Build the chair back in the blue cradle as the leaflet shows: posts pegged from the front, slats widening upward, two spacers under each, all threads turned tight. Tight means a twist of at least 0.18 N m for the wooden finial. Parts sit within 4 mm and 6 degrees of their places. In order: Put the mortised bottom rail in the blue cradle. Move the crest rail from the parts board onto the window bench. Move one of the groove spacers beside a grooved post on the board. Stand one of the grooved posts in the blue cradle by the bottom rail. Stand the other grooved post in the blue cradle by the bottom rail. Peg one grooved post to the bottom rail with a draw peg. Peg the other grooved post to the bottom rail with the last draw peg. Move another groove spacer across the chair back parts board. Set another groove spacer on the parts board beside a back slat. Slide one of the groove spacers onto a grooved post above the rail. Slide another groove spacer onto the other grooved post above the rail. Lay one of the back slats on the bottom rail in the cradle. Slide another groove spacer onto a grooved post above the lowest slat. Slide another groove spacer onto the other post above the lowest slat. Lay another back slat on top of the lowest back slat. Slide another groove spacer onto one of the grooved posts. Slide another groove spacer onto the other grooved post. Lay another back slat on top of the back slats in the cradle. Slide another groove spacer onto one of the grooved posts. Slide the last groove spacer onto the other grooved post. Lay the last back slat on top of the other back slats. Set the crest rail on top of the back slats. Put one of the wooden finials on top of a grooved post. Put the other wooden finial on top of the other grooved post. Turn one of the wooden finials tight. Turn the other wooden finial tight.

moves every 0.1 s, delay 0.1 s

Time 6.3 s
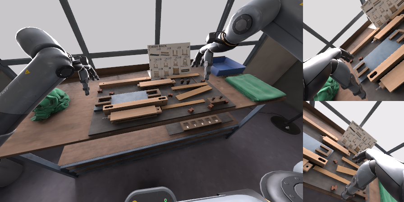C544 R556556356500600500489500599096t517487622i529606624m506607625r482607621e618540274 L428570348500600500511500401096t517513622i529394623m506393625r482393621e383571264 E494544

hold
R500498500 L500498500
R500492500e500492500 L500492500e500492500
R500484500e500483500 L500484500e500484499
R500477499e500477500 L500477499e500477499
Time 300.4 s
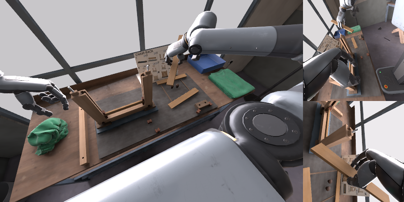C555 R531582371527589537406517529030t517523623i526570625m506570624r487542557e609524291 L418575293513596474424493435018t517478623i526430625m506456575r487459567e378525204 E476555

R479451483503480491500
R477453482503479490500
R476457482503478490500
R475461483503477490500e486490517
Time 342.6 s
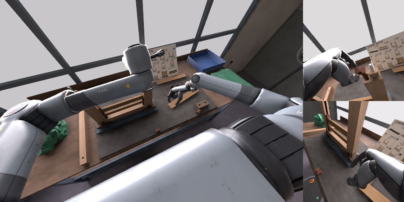C555 R537642346482589459419510558018t517522624i526570625m506544575r487540567e614569284 L482582356507594533557524421007t517471623i525440625m506455563r486458557e415568279 E476555

hold
L500501499
L501505498501498499500
L501510497502497499500
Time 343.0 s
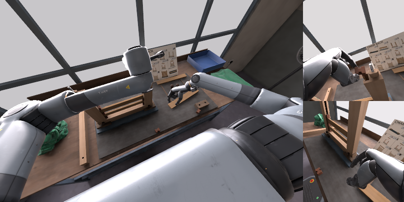C555 R537642346482589459419510558018t517522624i526570625m506544575r487540567e614569284 L481583356507594534557524422007t517471623i525440625m506455563r486458557e414568279 E476555

L501510497
L501508498500499500500
L503504500
L505502501500500499500
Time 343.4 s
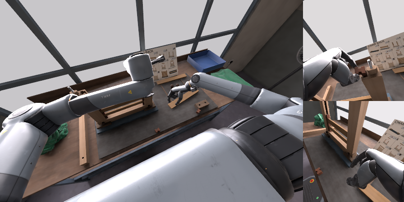C555 R537642346482589459419510558018t517522624i526570625m506544575r487540567e614569284 L482587355507593536560525424007t517471623i525440625m506455563r486458557e415570278 E476555

L504501499498500496500e500499500
L501501497497500494500
L499501498496500492500
L498503500495500491500
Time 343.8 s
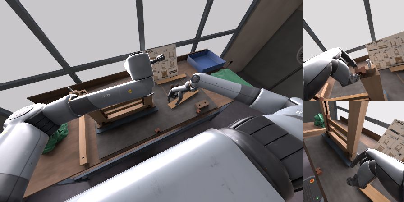C555 R537642346482589459419510558018t517522624i526570625m506544575r487540567e614569284 L483587355513594533561519423007t517471623i525440625m506455563r486458557e415571278 E476555

L497503501495500491500
L497503502495500491500
L496504502493500489500
L495504503492500488500
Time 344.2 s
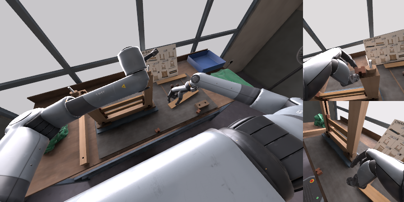C555 R537642346482589459419510558018t517522624i526570625m506544575r487540567e614570284 L483589355526593526563504422007t517471623i525440625m506455563r486458557e414574276 E476555

L496505503493500492500
L497505502496500497500
L499505501499500499500t503481495
L499505500500500499500
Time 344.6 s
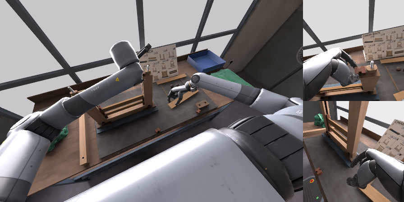C555 R537642346482589459419510558018t517522624i526570625m506544575r487540567e614570284 L482591356535592518563491423007t517471623i525440625m506455563r486458557e413577275 E476555

L499507499501500498500
L499507499502500497500
L499505499
hold
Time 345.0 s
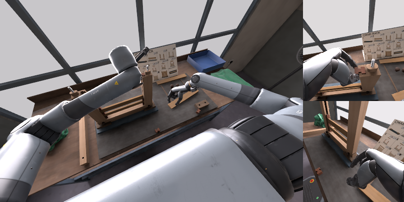C555 R537642346482589459419510558018t517522624i526570625m506544575r487540567e614569284 L481594356538590519562490422007t516471624i525440625m506455563r486458557e412579273 E476555

L500500500500500499500
hold
L500500500500500500500
L500501500
L500507500
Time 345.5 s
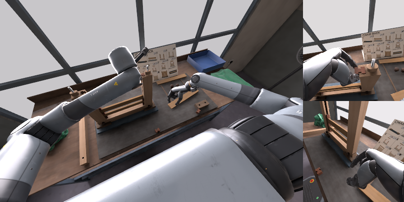C555 R537642346482589459419510558018t517522624i526570625m506544575r487540567e614570284 L481594356539590519562490422007t516471624i525440625m506455563r486458557e412580272 E476555

L500514500
L499523500501499499500e497508493
L499530500t505481494e496511491
L499535499501499499500e498513490
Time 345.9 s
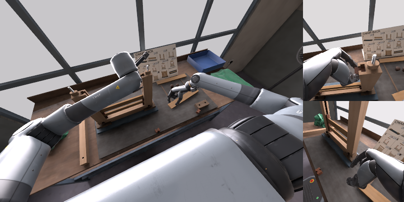C555 R537642346482589459419510558018t517522624i526570625m506544575r487540567e614570284 L481600356539590520563490423007t516471624i525440625m506455563r486458557e411582271 E476555

L500536499501499499500
L500536500501499499500
L500536500501500499500
L500534500501500499500
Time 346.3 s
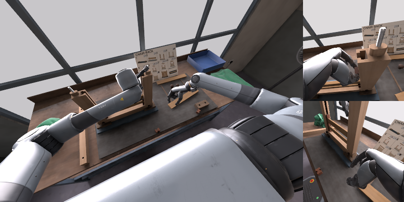C555 R537642346482589459419510558018t517522624i526570625m506544575r487540567e614570284 L481615356540589522563490423007t516471624i525440625m506455563r486458557e411588267 E476555

L500531500501499499500e501510492
L500524500501499499500e500507495
L499517500e500505496
L500511500
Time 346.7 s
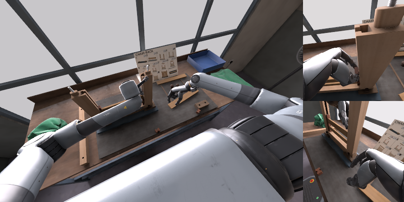C555 R537642346482589459419510558018t517522624i526570625m506544575r487540567e614569284 L481628356541588523564490424007t516471624i525440625m506455563r486458557e412592263 E476555

L500507500
hold
hold
hold
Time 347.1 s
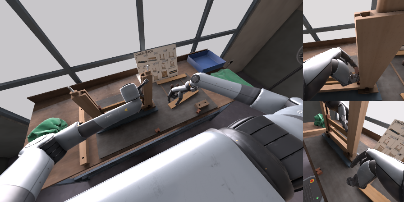C555 R537642346482589459419510558018t517522624i526570625m506544575r487540567e614569284 L481631356541588523564490424007t516471624i525440625m506455563r486458557e412593262 E476555

R505494498 Lt502490498i499510497
R513487496 Lt501500500i500501500
R522479493e510483484 Lt500501500i500499500
R529474490e511482478 Lt500501500i500499500
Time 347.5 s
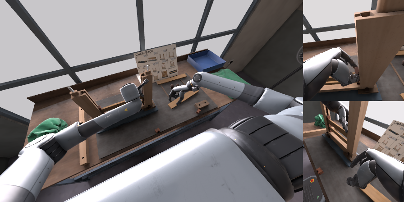C555 R539639345482589459419510558018t517522624i526570625m506544575r487540567e616567282 L481631356541588523564490424008t516472624i525439625m506455563r486458557e412593262 E476555

R534472487 Lt500501500i500498500
R537472486499500501500 L500499500t500502500i500497500
R539473486 L497496498t501507500i501492500m500501504r500501504
R541475486 L493492497m500502507r500501505
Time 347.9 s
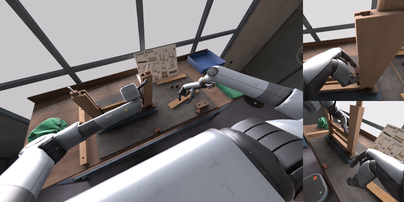C555 R553628340481589460419509558018t517522624i526570625m506544575r487540567e620560271 L481631356541588523564490424012t516474624i525437625m506455563r486458557e412593262 E476555

R539477486 L489488495t501503500m500502508r500501505
R536479487 L486485494t500499500m500500507r500501505
R528483490 L487486494m500499505r500501505
R520488493e499507489 L490489495
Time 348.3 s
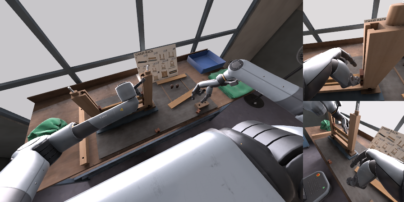C555 R570618335481589460419509558018t517522624i526570625m506544575r487540567e622561258 L477626354541588523564491424019t517479624i526430625m506457571r487459563e408592260 E476555

R511494496 L491487494498502502500
R504498499 L489482491495504504500m500500501r500500501
L485473486492507506500e484479504
L480465481490509507500e480474503
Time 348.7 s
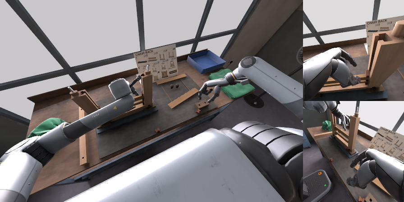C555 R575615333481589459419510558018t517522624i526570625m506544575r487540567e621562254 L472620351539590519562490422018t517478624i526429625m506456574r487460566e404589259 E476555

L477460477489510507500e480473501
L476460475488510507500e480473498
L475461474489511505500
L474461474490511504500
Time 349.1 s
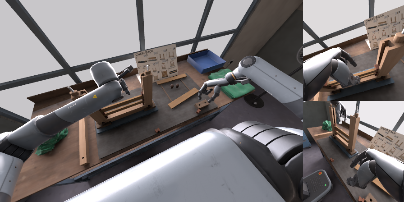C555 R575614333481589459419510558018t517522624i526570625m506544575r487540567e622562254 L463605341531595501552483416018t517478624i526429625m506456575r487460567e396578259 E476555

L473462473490510502500
L472463473491510501500
L471464472493511499500
L471465471495511497500
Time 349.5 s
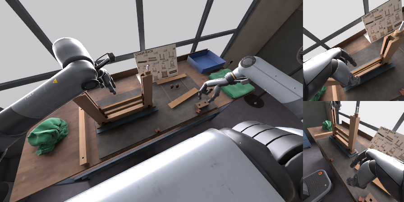C555 R575615333481589459419510558018t517522624i526570625m506544575r487540567e622562254 L451588329527595484540474412018t517478624i526429625m506456575r487460567e388570254 E476555

L470466470497510495500
L470465470499510494500
L470466469501511493500
L470466469503511492500
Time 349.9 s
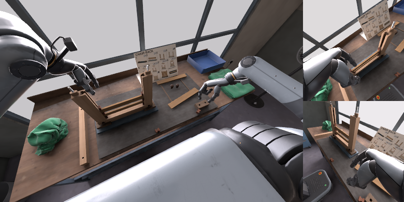C555 R575615333481589459419510558018t517522624i526570625m506544575r487540567e622562254 L439574316530593477524469408018t517478624i526429625m506456575r487460567e380565241 E476555

L469466469505511491500
L469466470507511490500e492497458
L471466471510510490500e495498458
L473467472511509491500
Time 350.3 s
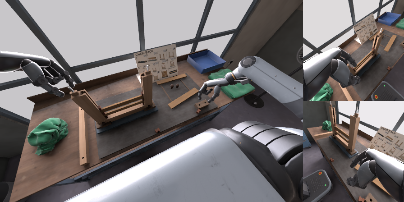C555 R575615333481589459419510558018t517522624i526570625m506544575r487540567e622562254 L427559303537590479505475403018t517478624i526429625m506456575r487460567e376564224 E476555

L478474477509508493500
L484482485506506494500
L491491493503503496500
L497497499
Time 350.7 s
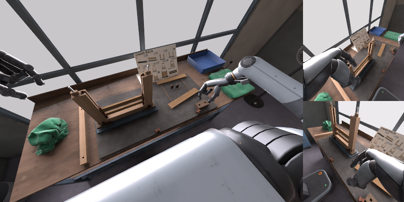C555 R575615333481589459419510558018t517522624i526570625m506544575r487540567e622562255 L418548293545589487492489401018t517478624i526429625m506456575r487460567e376568215 E476555

L500500500500500500500
hold
hold
B500500502
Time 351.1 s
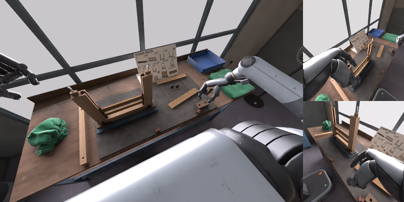C555 R575615333481589459419510558018t517522624i526570625m506544575r487540567e622562254 L417547292546588488491490401018t517478624i526429625m506456575r487460567e376569214 E476555

B500500510
B500500526
R499500501 L499500500 B500500545
L498500499 B500500559
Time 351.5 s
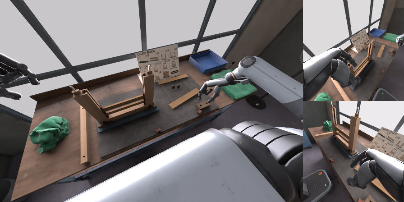C555 R575615333481589459419510558018t517522624i526570625m506544575r487540567e621562254 L417547292545588487491490401018t517478624i526429625m506456575r487460567e376569214 E476555

R497499500 L497500498 B500500565
B500500565
B500500560
B500500549
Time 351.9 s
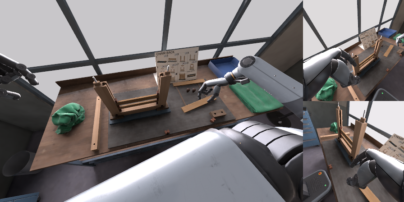C555 R575615333481589459419510558018t517522624i526570625m506544575r487540567e622562255 L417547292546588487491490401018t517478624i526429625m506456575r487460567e377569214 E476555

B500500532
L502500501 B500500514
R502500499 L502500502
hold
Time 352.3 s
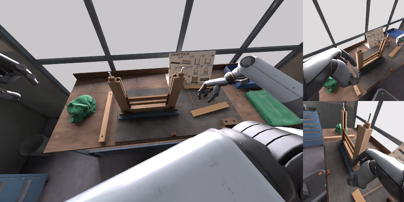C555 R575615333482589459419510558018t517522624i526570625m506544575r487540567e622562255 L417547292546588488491490401018t517478624i526429625m506456575r487460567e377569214 E476555

hold
hold
hold
hold
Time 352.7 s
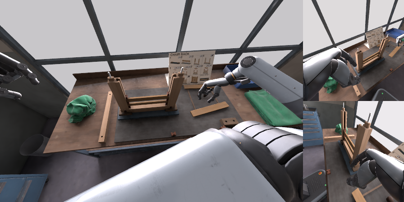C555 R575615333481589459419510558018t517522624i526570625m506544575r487540567e621562254 L417547293546588488491490401018t517478624i526429625m506456575r487460567e376569214 E476555

R500503500e500503500 L500503500e500504500
R500510500e500510500 L500510500e500510500
R500518500e500518500 L500518500e500518500
R500524500e500522500 L500523500e500523499
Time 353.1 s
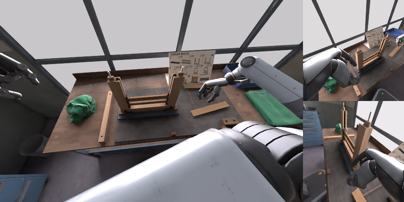C555 R575615333481589459419510558018t517522624i526570625m506544575r487540567e622562254 L417547293546588488491490401018t517478624i526429625m506456575r487460567e376569214 E476555

R500528500e500524500 L500527500e501526498
R500526500e500523500 L500527500e501525498
R500521500e500522500 L500522500e500522500
R500520500e500521500 L500520500e500521500
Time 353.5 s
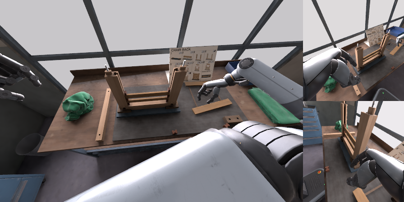C555 R575617333481589459419510558018t517522624i526570625m506544575r487540567e622563254 L417549292546588487491490401018t517478624i526429625m506456575r487460567e377570213 E476555

R500519500e500520500 L500519500e500520500
R500520500e500520500 L500520500e500520500
R500520500e500521500 L500520500e500520500
R500518500e500520500 L500519500e500519500
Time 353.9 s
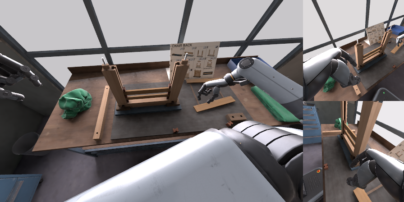C555 R575616333481589459419510558018t517522624i526570625m506544575r487540567e621563254 L417549293546588488491490401018t517478624i526429625m506456575r487460567e377570214 E476555

R500513500e500517499 L500513500e499515502
Re501510499 L500506500e499508503
hold
hold
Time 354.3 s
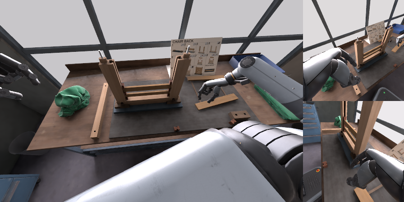C555 R575615333481589459419510558018t517522624i526570625m506544575r487540567e622562254 L417547293546588487491490401018t517478624i526429625m506456575r487460567e376569214 E476555

L500500499
R500501500
hold
Rt500497501i500505501m500500504
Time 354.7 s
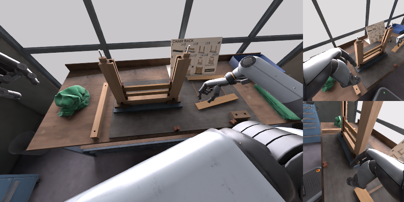C555 R575615333481589459419510558018t517522624i526570625m506544575r487540567e622562254 L417547292546588487491490401018t517478624i526429625m506456575r487460567e376569214 E476555

Rt500486502i502517502m500503521
Rt500474500i502525500m500523541
Rt500470497i503529497m500555543
Rt500477496m500554528
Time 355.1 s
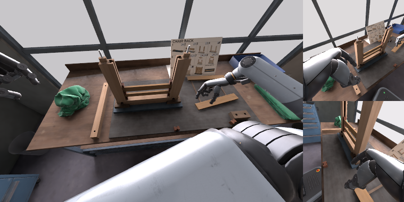C555 R575615333481589459419510558051t517504625i527590627m506553607r487540567e622562254 L417547292546588487491490401018t517478624i526429625m506456575r487460567e376569214 E476555

Ri501511497m500537510
Rm500519500
hold
Ri500501500
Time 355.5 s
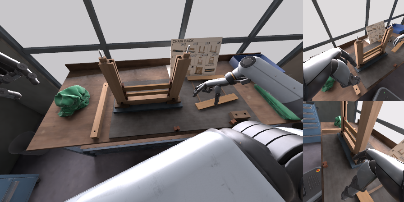C555 R575615333481589459419510558096t516487622i529605623m506604625r487540567e622562254 L417547292546588487491490401018t517478624i526429625m506456575r487460567e376569214 E476555

Rm500502500
hold
hold
R504500508501502499500t500511502i499491502m500496500
R509500518502505498500t500516502i499486502m500490500
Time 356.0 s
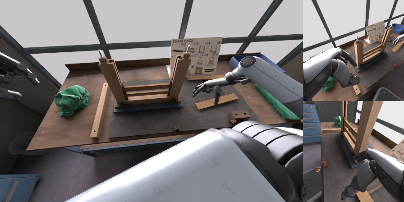C555 R575615333481589459419510558096t516487622i529606623m506607625r487540567e622562254 L417547292546588488491490401018t517478624i526429625m506456575r487460567e376569214 E476555

R514500529503509496500t500517502i499485501m500488500
R517500538505512495500t500513500i499489500m500488500
R519500543506513494500t500512500i499490500m500488500e500492518
R520501545506514494500t500507500i500496500m500488500
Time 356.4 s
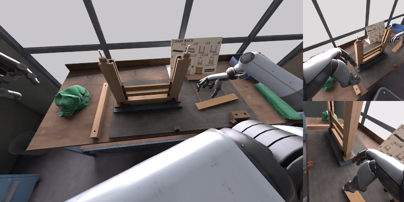C555 R581615347481592467429511569068t517506624i527589625m506593625r487540567e621562260 L417547292546588488491490401018t517478624i526429625m506456575r487460567e376569214 E476555

R521502546506514494500t500505500i500496500m500490500
R521503546506514494500i500496500m500495500
R521505546506515494500t500499500i500501500m500500499e496490525
R520507546507515494500t500505500i500498500m500498500r500500499e495489526
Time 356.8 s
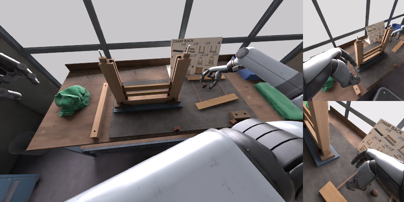C555 R590616367483596477445510583054t517512624i527583625m506583625r487540567e621558270 L417547292546588488491490401018t517478624i526429625m506456575r487460567e376569214 E476555

R520509546507514493500t500501500i500498500r500501500
R520511545506514493500t500504500r500500499
R519514545506514494500t500498500r500500501
R519518544507513494500
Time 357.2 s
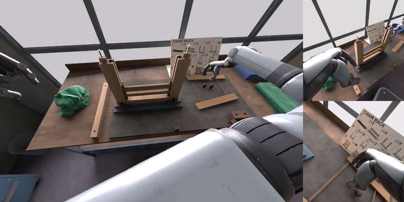C555 R599620387488599488464507593050t517515624i527581625m506581625r487541566e618555282 L417547292546588488491490401018t517478624i526429625m506456575r487460567e376569214 E476555

R518521542507513494500
R517524541506513494500
R515526539505512495500
R513526535505510495500
